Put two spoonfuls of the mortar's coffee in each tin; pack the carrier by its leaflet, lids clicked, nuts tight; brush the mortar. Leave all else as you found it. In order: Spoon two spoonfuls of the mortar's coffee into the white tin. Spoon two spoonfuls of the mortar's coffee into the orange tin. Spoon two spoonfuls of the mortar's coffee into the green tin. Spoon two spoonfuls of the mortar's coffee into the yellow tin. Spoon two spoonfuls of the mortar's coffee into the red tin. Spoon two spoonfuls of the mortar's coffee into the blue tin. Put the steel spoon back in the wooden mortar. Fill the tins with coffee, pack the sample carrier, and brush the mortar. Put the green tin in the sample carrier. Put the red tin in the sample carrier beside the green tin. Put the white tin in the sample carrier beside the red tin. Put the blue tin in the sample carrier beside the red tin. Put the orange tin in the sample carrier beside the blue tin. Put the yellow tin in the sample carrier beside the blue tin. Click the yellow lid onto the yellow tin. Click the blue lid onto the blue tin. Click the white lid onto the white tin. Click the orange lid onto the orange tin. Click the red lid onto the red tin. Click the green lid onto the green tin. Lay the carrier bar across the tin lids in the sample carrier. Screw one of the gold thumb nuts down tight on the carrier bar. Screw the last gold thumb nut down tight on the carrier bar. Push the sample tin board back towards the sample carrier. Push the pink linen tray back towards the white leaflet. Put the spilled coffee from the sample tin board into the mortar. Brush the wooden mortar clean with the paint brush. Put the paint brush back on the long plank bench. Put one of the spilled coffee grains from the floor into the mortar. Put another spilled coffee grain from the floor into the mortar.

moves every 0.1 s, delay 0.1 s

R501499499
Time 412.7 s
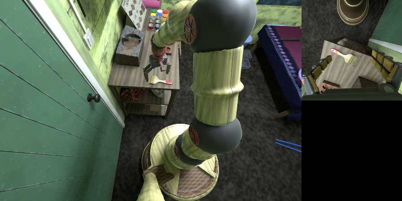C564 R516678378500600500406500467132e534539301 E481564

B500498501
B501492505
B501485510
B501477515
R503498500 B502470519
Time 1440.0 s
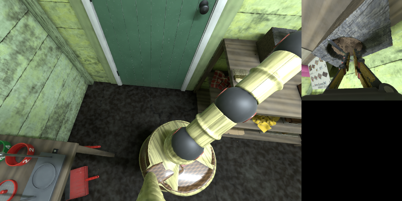C564 R724627408544582537436499577016e610571319 E475564

hold
hold
hold
R493495496499500501500
R485491493498500502500
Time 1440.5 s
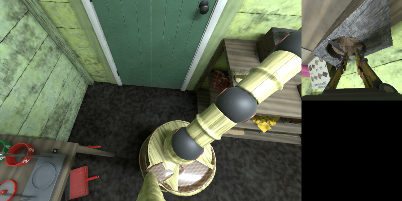C564 R723627408543582537436499577024e609570318 E475564

R470488491496498504500
R455490490494497507500
R444494492492496508500
R438498494491495509500
R436502493491495510500
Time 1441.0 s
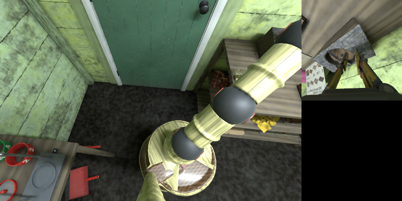C564 R699623405532590529432501573024e597558315 E475564

R436506492491495510500
R436509492491494509500
R436510492491494508500
R436513491491493509500
R437514490491493509500
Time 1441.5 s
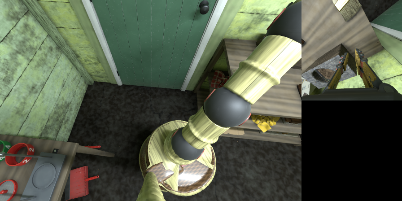C564 R665629401515597517424501565024e584548312 E475564

R438516488491493508500
R438517487491493508500
R439518486491493507500
R439520485491493507500
R440521483494493505500
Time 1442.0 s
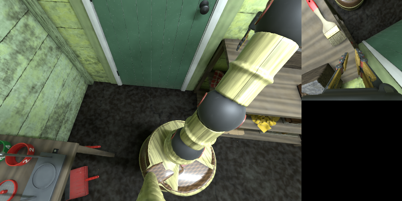C564 R632639395502600502417501555024e572543310 E475564

R440522481498492502500
R441522479500492501500
R442522478500492501500
R443524478499492501500
R444526478499491501500
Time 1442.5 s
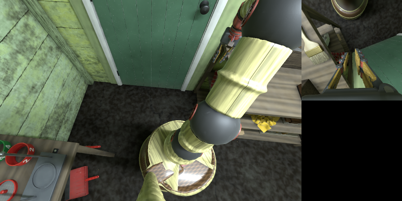C564 R604651386501600500410501543024e561538302 E475564

R446527477500491501500
R447528475500491501500
R447530474500490501500
R448531475500489501500
R448531476500489502500
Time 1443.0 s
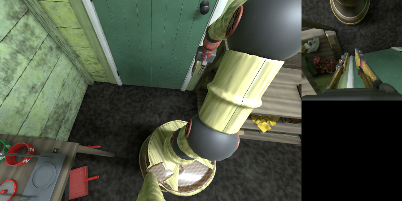C564 R572669372502600500403501524024e549535293 E475564

R448530476500489502500
R448531477500487501500
R447533479500486501500
R447535484500486501500
R448536489500485501500
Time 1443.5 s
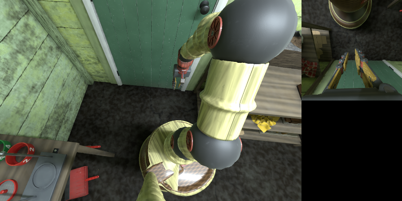C564 R543688362502600500400502500024e541538295 E475564

R448537491500485502500
R447537491500485502500
R448537490500485502500
R448538487500485502500
R450538484501485502500
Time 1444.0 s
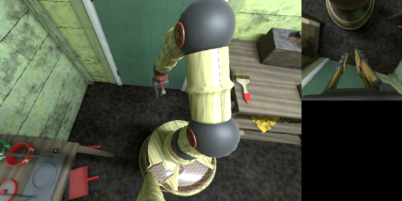C564 R515709356502600499404501472024e528548309 E475564

R451538482501485502500
R452539479500485502500
R454540477500485502500
R456540474500485502500
R457540472500486502500
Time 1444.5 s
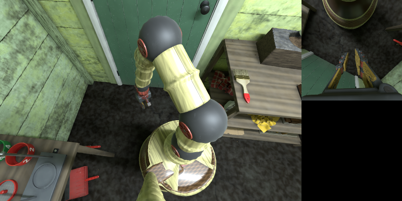C564 R489731344502600500416501446024e506563317 E475564

R459541470500486502500
R461541469500486502500
R466539469500487501500
R470536470500488501500
R472537469500488502500
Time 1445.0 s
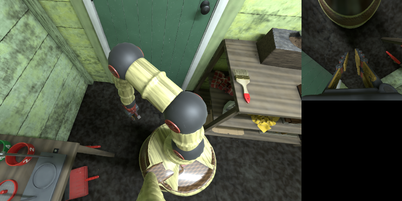C564 R470753328502600500432501427024e483581314 E475564

R473539467500488502500
R474542465500487501500
R475544464500487501500
R477547462500488501500
R479549462500488501500
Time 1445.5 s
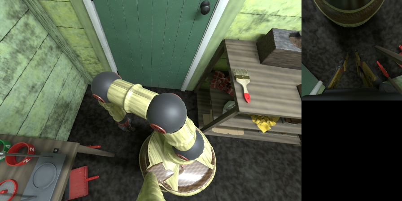C564 R457775311501600499449500414024e468599306 E475564

R482551463501488501500
R485552465501489502500
R487554469500490502500
R485556474500492501500e460558484
R480557482500494501500
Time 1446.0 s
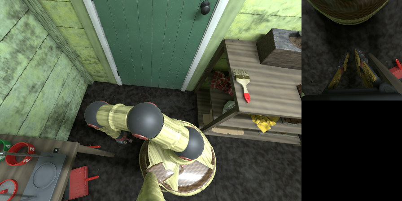C564 R447805292501600500468500405024e449631290 E475564

R472563491500495501500
R465562500
R459551509
R459544512
R463541511
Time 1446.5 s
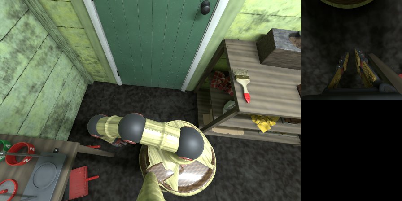C564 R429836292501600500472500404024e444663288 E475564

R472534508
R484524504
R493514502
hold
hold
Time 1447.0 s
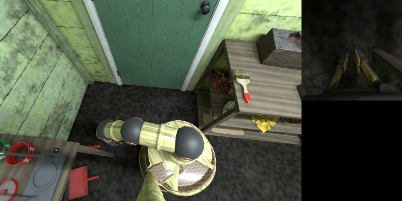C564 R421849295501600500472500404024e447678287 E475564

hold
hold
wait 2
R501498501
hold
hold
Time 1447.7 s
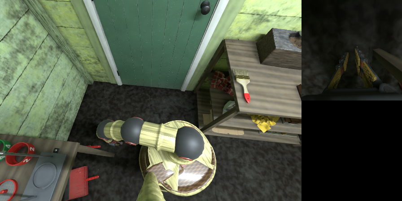C564 R421848295500600500472500404024e447678288 E475564

hold
R500505497
R499514494
R499525489
R498531486
R500529488
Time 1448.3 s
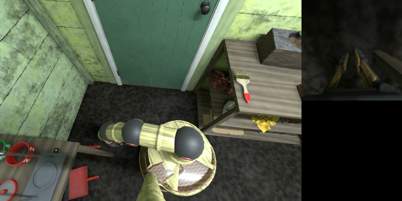C564 R420857292501600500472500404024e451690283 E475564

R499523494
R499516498
R501512499
R500506500
hold
